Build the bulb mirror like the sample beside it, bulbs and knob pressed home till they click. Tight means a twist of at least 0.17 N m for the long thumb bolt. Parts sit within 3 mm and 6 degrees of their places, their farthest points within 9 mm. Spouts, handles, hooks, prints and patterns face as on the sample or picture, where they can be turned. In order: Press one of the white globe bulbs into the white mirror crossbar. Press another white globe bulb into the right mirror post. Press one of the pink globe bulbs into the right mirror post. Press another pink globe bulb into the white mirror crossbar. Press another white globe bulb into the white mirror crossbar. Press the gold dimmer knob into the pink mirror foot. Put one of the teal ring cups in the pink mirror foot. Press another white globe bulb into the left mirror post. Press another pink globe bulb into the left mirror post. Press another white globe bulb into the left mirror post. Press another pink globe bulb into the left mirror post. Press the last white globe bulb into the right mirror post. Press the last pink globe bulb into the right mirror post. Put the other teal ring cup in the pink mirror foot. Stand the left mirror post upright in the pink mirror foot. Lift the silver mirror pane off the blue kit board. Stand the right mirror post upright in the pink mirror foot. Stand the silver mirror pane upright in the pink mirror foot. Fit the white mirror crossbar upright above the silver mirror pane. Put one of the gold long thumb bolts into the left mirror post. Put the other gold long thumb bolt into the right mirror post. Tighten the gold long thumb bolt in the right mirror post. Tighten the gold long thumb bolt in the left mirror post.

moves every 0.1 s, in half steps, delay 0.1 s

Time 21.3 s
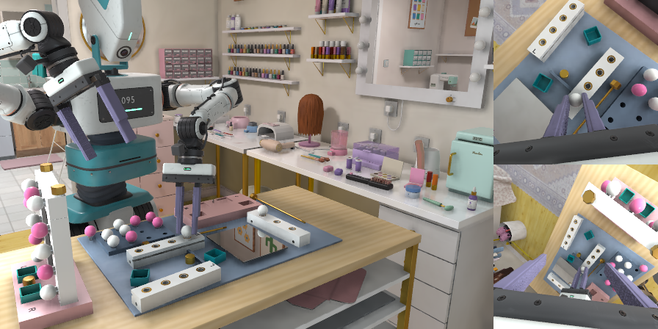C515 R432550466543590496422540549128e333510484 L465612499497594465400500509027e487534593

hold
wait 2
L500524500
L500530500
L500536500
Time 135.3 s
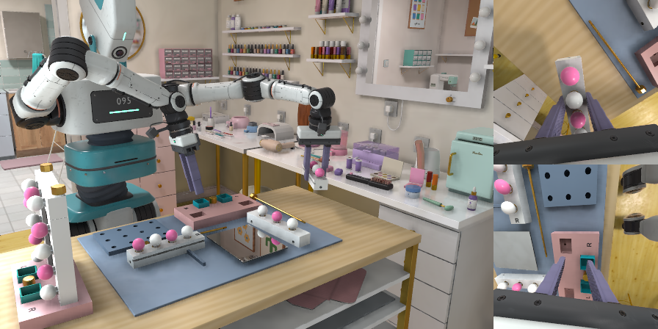C515 R467602552524597496457515589047e400505509 L559601584499599517400500492043e509532629

B500500528
B500500519
R499500498 L499498498 B500500510
L500498496 B495500503
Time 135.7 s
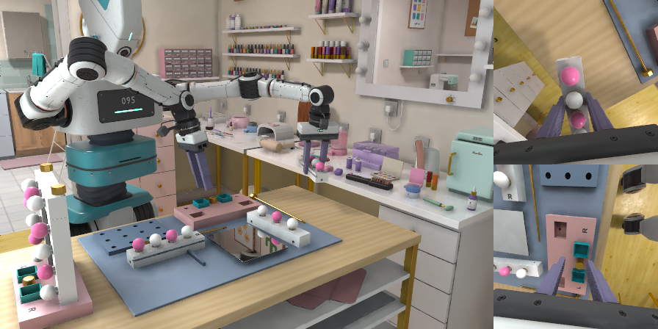C515 R472602560524597498449515585047e409505511 L560601601497599517402500483043e506532640

B483500500
B469500499
B461500500
B464500500
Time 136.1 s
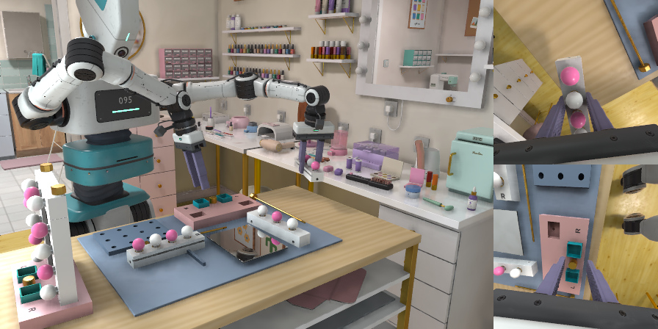C515 R467602564524597498449514585047e404505515 L555601604497598518402500483043e501532644

L500500500 B477500500
hold
hold
hold
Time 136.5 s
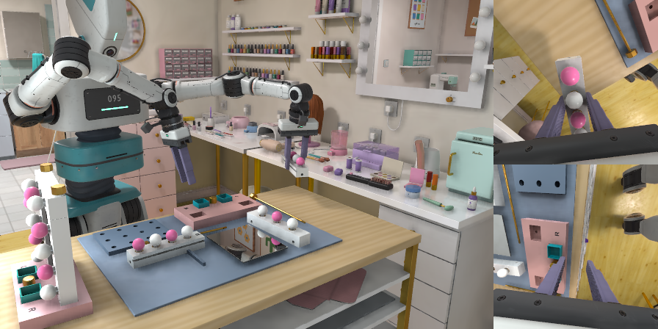C515 R457602572525597498449515585047e395505522 L545600612498599517402501483043e492532652

hold
hold
L500498500
hold
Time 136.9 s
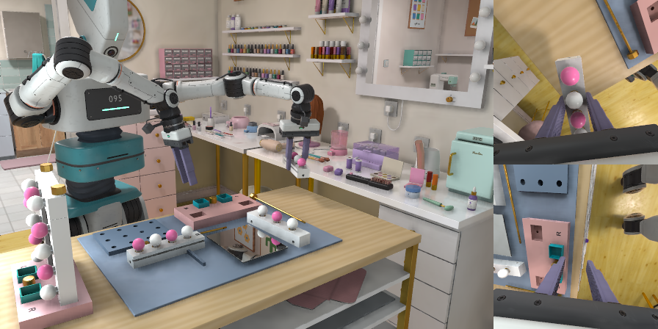C515 R458602571524597498449515585047e396505522 L546601611497598517402500483043e493532651

hold
hold
L489496483489498494500
L475492467474494489500
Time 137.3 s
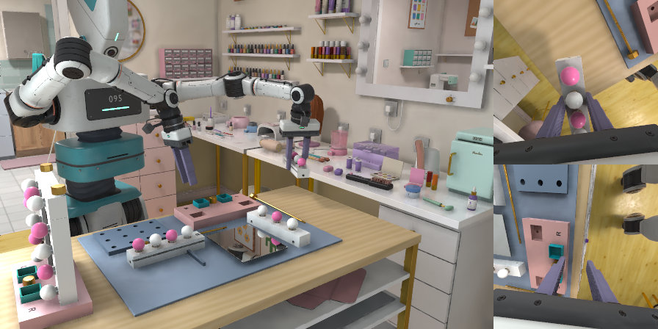C515 R458602571524597498449514585047e395505522 L546601611498599516402501482043e493532651

L461486453461490484500
L454482441452488479500
L448478433448488478500
L447476431446488479500
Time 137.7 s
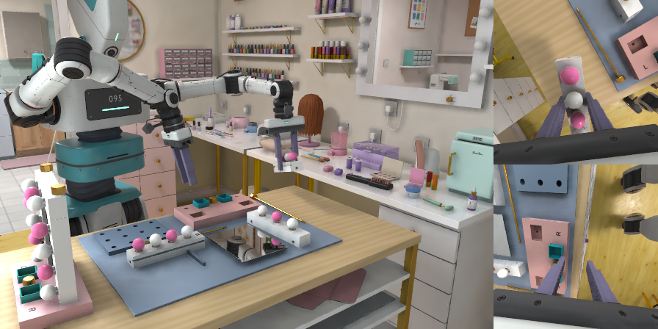C515 R458602571524597498449514585047e395505522 L537598600512598485404508474043e491532672

L448476433445488477500e468518585
L446474433445488477500e467516572
L447472435445488477500
L450472436448488478500
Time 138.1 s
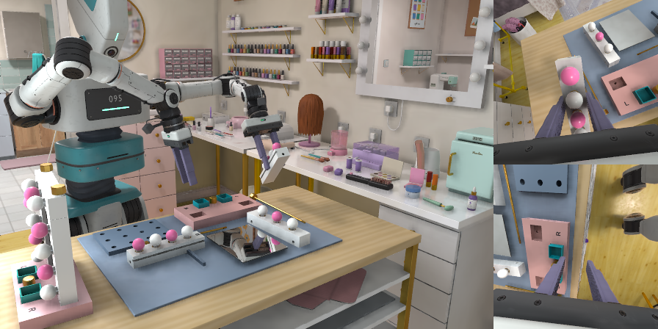C515 R458602571524597498449514585047e395505522 L525592585531580449409510460043e485535691

L453474444453490481500
L456476451458492483500
Re500498500 L459476454458492483500e499538503
L462474455458492483500e502552490
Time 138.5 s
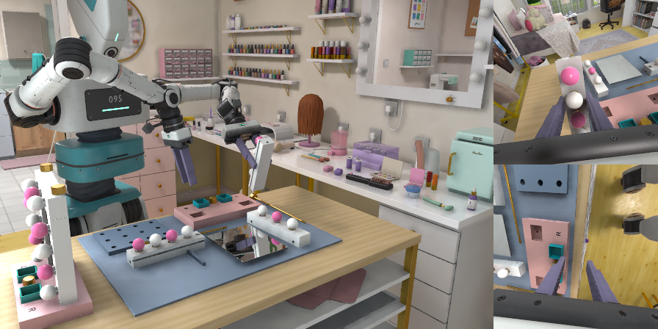C515 R458602571524597498449514585047e395505522 L513586572547549426414506449043e482544696

L461476458460492482500e507562480
L465486463464492482500e508564468
L472500468468492485500
L481516480479496491500
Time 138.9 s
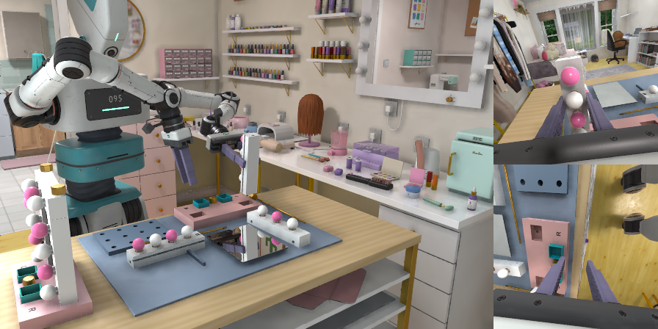C515 R458602571524597498449515585047e395505522 L505584564556521420418501443043e484558691

L492526492
L500520500
hold
hold
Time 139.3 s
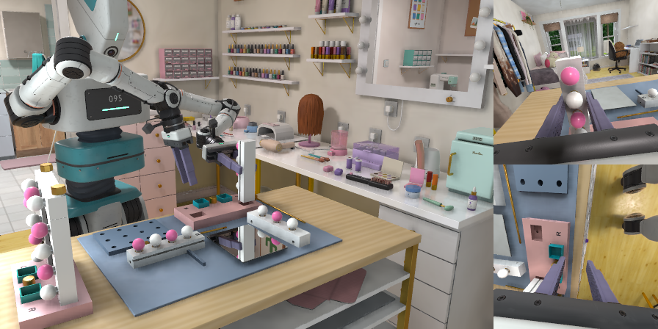C515 R458602571524597498449515585047e395505522 L504588563556518419418500443043e483561689

hold
hold
L494502502497500493500
L488504503494500485500
L488504503494500485500
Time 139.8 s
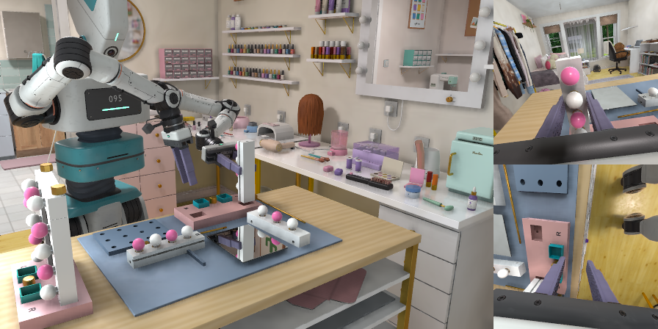C515 R458602571524597498449514585047e395505522 L503589564557513419418503443043e483563689

L488502503496500486500
L492504501
L496506500498500496500
L498504501
